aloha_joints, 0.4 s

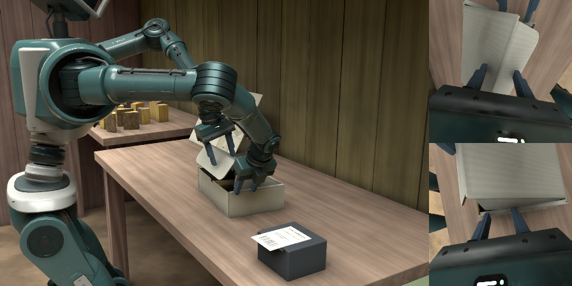R joints 94 44 -126 88 -46 42 103, 483 -168 90, -1 54 -84, 100 4 1, 44. L joints 111 -5 -126 90 96 -55 4, 462 -54 157, 28 2 -96, -96 -6 -28, 57. Torso joints 425. Base. Camera -62 -1282 543, 36 90 -25, 93 -38 -1
[1.935, -0.084, -2.192, 1.566, 1.676, -0.965, 0.078, 0.52, 1.644, 0.770, -2.200, 1.536, -0.804, 0.725, 1.794, 0.40, 0.425, 0.000, 0.000, 0.000]

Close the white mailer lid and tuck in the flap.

[1.902, -0.133, -2.248, 1.630, 1.383, -0.957, 0.357, 0.52, 1.630, 0.760, -2.207, 1.527, -0.805, 0.730, 1.794, 0.40, 0.424, 0.000, 0.000, 0.000]
